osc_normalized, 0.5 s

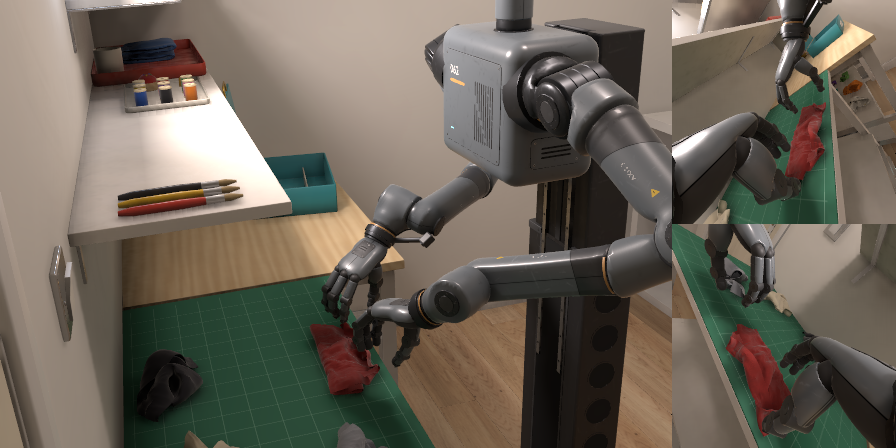R 346 -62 858, 17 -3 -99, 88 45 14, 72, tips 16 3 124, 28 91 125, 6 91 125, -17 91 121. L 354 126 871, 23 -19 -95, -44 85 -28, 40, tips 17 -18 124, 26 -75 125, 6 -75 125, -15 -75 121. Base. Camera 732 1206 1581, -25 -89 -38, -95 29 -6

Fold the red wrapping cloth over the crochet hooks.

[0.186, 0.156, 0.023, 0.062, 0.128, -0.385, -0.82, 0.003, -0.056, 0.000, 0.004, 0.060, 0.001, 0.000, 0.053, 0.001, -0.004, 0.054, 0.004, 0.157, 0.178, 0.037, -0.122, 0.075, -0.017, 0.16, 0.000, 0.000, 0.000, 0.000, 0.000, 0.000, 0.000, 0.000, 0.000, 0.000, 0.000, 0.000, 0.000, 0.000, 0.000]
